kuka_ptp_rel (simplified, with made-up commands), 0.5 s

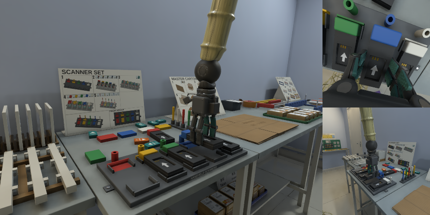R joints 142 2 1 131 -11 -10 16, 545 -226 71, 1 0 -100, -10 -100 0, 57. Torso joints 635. Base. Camera 187 332 297, 71 -68 -19, -69 -72 2

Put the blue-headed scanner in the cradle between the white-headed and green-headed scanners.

PTP_REL {A1 -0.96, A2 -0.21, A3 -0.16, A4 0.46, A5 0.19, A6 1.43, A7 0.29}
GRIP(47.6)
